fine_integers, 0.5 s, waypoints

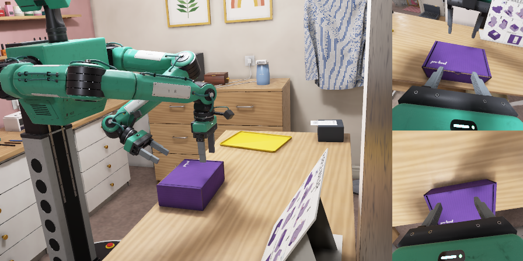R 648 -21 147, 0 0 -100, 12 -99 0, 80. L 472 -42 130, 86 11 -49, 12 -99 -1, 70. Base. Camera 1205 -1090 586, -47 84 -28, 88 46 -8
64790,-2066,14705,-31323,-1851,-35,8036,47159,-4235,13029,-26552,-1478,-15439,7004,0,0,0

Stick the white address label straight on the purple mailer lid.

65441,-1461,14250,-31383,-1862,89,8036,47820,-3639,12710,-26642,-1530,-15369,7004,4723,3666,-14
